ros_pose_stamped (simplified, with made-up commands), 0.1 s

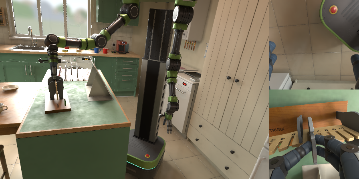R 687 -433 1061, -9 -10 -99, -61 -78 13, 0, tips 0 -10 144, 12 7 146, -12 7 146. L 145 266 628, 8 5 -100, -82 -56 -10, 126, tips 0 75 145, 12 -74 147, -12 -74 147. Base. Camera 1456 514 1427, -86 -39 -34, -44 89 9
right_pose: {position: {x: 0.6873, y: -0.4330, z: 1.0607}, orientation: {x: 0.944, y: -0.324, z: -0.028, w: 0.060}}
right_gripper: {position: 0.0000}
right_thumb: {thumb_x: 0.0000, thumb_y: -0.0099, thumb_z: 0.1440}
right_index: {index_x: 0.0115, index_y: 0.0070, index_z: 0.1458}
right_middle: {middle_x: -0.0115, middle_y: 0.0069, middle_z: 0.1459}
left_pose: {position: {x: 0.1448, y: 0.2656, z: 0.6283}, orientation: {x: -0.884, y: 0.466, z: -0.022, w: 0.043}}
left_gripper: {position: 0.1261}
left_thumb: {thumb_x: 0.0000, thumb_y: 0.0752, thumb_z: 0.1454}
left_index: {index_x: 0.0115, index_y: -0.0741, index_z: 0.1465}
left_middle: {middle_x: -0.0115, middle_y: -0.0741, middle_z: 0.1465}
base: {forward: 0.0000, left: 0.0000, turn_left: 0.000}

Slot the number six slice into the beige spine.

right_pose: {position: {x: 0.6875, y: -0.4333, z: 1.0581}, orientation: {x: 0.944, y: -0.324, z: -0.027, w: 0.060}}
right_gripper: {position: 0.0001}
right_thumb: {thumb_x: 0.0000, thumb_y: 0.0125, thumb_z: 0.1320}
right_index: {index_x: 0.0115, index_y: -0.0098, index_z: 0.1373}
right_middle: {middle_x: -0.0115, middle_y: -0.0105, middle_z: 0.1367}
left_pose: {position: {x: 0.1447, y: 0.2655, z: 0.6285}, orientation: {x: -0.884, y: 0.466, z: -0.022, w: 0.043}}
base: {forward: -0.0001, left: -0.0001, turn_left: 0.000}
